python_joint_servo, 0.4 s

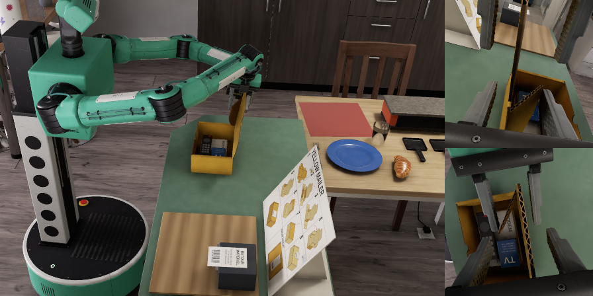R joints 105 9 -93 62 117 -88 -38, 674 42 246, -11 26 -96, 99 4 -10, 66. L joints 77 41 -74 85 139 -54 -59, 664 67 191, -2 -94 -34, -99 -2 12, 53. Torso joints 537. Base. Camera 731 -1631 1208, -6 81 -58, 99 10 4
right.servo_j([1.838, 0.163, -1.620, 1.084, 2.043, -1.539, -0.659])
right.gripper.move(0.066)
left.servo_j([1.341, 0.711, -1.295, 1.490, 2.429, -0.951, -1.029])
left.gripper.move(0.053)
torso.move(0.537)
base.move(0.000, 0.000, 0.000)

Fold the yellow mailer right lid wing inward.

right.servo_j([1.797, 0.398, -1.553, 1.222, 2.071, -1.515, -0.729])
right.gripper.move(0.070)
left.servo_j([1.482, 0.797, -1.351, 1.461, 2.357, -1.158, -0.957])
torso.move(0.539)
